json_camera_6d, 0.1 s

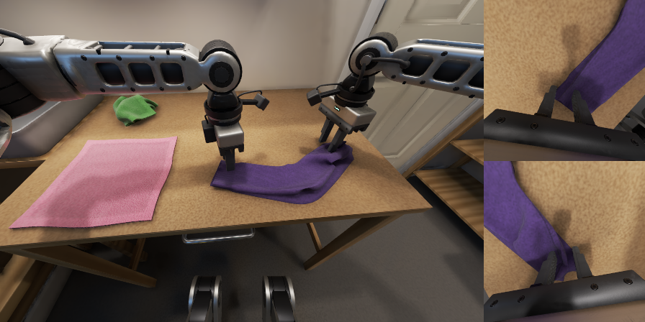R 238 -51 446, 0 68 73, -28 -70 65, 30. L -33 -2 400, 0 68 73, 28 70 -66, 30. Base. Head 0 47. Camera 422, 0 -68 -73
{"right": {"position": [0.238, -0.051, 0.446], "rotation": [-0.960, 0.207, -0.187, -0.279, -0.704, 0.653], "gripper": 0.030}, "left": {"position": [-0.033, -0.002, 0.400], "rotation": [0.961, -0.203, 0.188, 0.276, 0.701, -0.657], "gripper": 0.030}, "base": [0.000, 0.000, 0.000], "head": [0.000, 0.820]}

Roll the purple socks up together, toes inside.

{"right": {"position": [0.238, -0.055, 0.441], "rotation": [-0.960, 0.207, -0.187, -0.279, -0.705, 0.652], "gripper": 0.030}, "left": {"position": [-0.033, -0.010, 0.391], "rotation": [0.961, -0.203, 0.188, 0.276, 0.701, -0.658], "gripper": 0.030}, "base": [0.000, 0.000, 0.000], "head": [0.001, 0.820]}
